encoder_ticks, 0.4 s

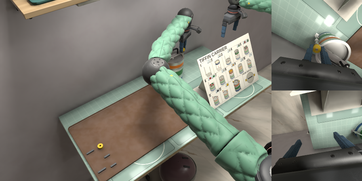R joints 112 69 -99 100 -81 100 -149, 732 -520 240, 0 0 -100, 1 100 0, 110. L joints 100 0 -92 65 -80 92 -98, 855 -240 190, 0 0 -100, -28 96 0, 25. Torso joints 539. Base. Camera 65 690 946, 61 -42 -67, -62 -78 -8
3318,2837,924,3188,1128,3183,358,110,3187,2047,999,2792,1134,3093,930,25,539,0,0,2048

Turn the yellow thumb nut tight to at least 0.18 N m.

3319,2837,924,3189,1128,3183,359,110,3188,2047,998,2793,1135,3093,943,35,539,0,0,2048
